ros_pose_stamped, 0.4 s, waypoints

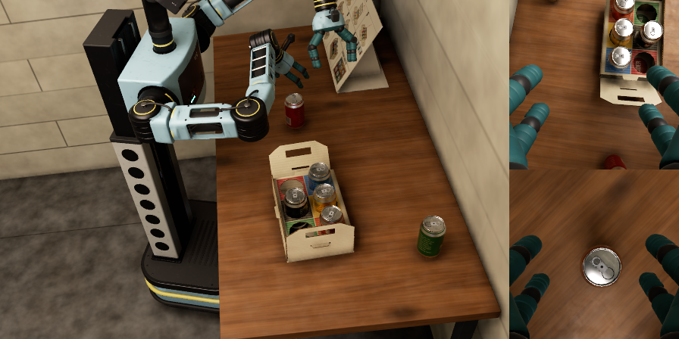R 378 190 210, 25 45 -86, 87 -49 0, 82, tips 18 -49 131, 19 49 131, -19 49 131, -19 -49 131. L 538 8 411, 22 -52 -82, -92 -40 0, 82, tips 19 49 131, 19 -49 131, -19 -49 131, -19 49 131. Base. Camera 684 -1282 1353, -21 66 -72, 97 21 -9
right_pose: {position: {x: 0.3784, y: 0.1905, z: 0.2101}, orientation: {x: -0.833, y: -0.486, z: -0.229, w: 0.134}}
right_gripper: {position: 0.0820}
right_thumb: {thumb_x: 0.0185, thumb_y: -0.0494, thumb_z: 0.1314}
right_index: {index_x: 0.0186, index_y: 0.0488, index_z: 0.1312}
right_middle: {middle_x: -0.0186, middle_y: 0.0488, middle_z: 0.1312}
right_ring: {ring_x: -0.0186, ring_y: -0.0488, ring_z: 0.1309}
left_pose: {position: {x: 0.5381, y: 0.0081, z: 0.4112}, orientation: {x: 0.799, y: -0.523, z: 0.247, w: 0.165}}
left_gripper: {position: 0.0818}
left_thumb: {thumb_x: 0.0189, thumb_y: 0.0492, thumb_z: 0.1306}
left_index: {index_x: 0.0186, index_y: -0.0488, index_z: 0.1309}
left_middle: {middle_x: -0.0186, middle_y: -0.0487, middle_z: 0.1313}
left_ring: {ring_x: -0.0186, ring_y: 0.0487, ring_z: 0.1309}
base: {forward: 0.0000, left: 0.0000, turn_left: 0.000}

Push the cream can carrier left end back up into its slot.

right_pose: {position: {x: 0.3814, y: 0.1782, z: 0.1357}, orientation: {x: -0.833, y: -0.486, z: -0.229, w: 0.135}}
right_thumb: {thumb_x: 0.0186, thumb_y: -0.0490, thumb_z: 0.1314}
right_index: {index_x: 0.0186, index_y: 0.0487, index_z: 0.1311}
right_middle: {middle_x: -0.0186, middle_y: 0.0493, middle_z: 0.1311}
right_ring: {ring_x: -0.0186, ring_y: -0.0491, ring_z: 0.1309}
left_pose: {position: {x: 0.5382, y: 0.0081, z: 0.4113}, orientation: {x: 0.799, y: -0.524, z: 0.247, w: 0.164}}
left_gripper: {position: 0.0820}
left_thumb: {thumb_x: 0.0189, thumb_y: 0.0494, thumb_z: 0.1305}
left_index: {index_x: 0.0186, index_y: -0.0487, index_z: 0.1308}
left_middle: {middle_x: -0.0186, middle_y: -0.0488, middle_z: 0.1311}
base: {forward: 0.0000, left: -0.0001, turn_left: 0.000}
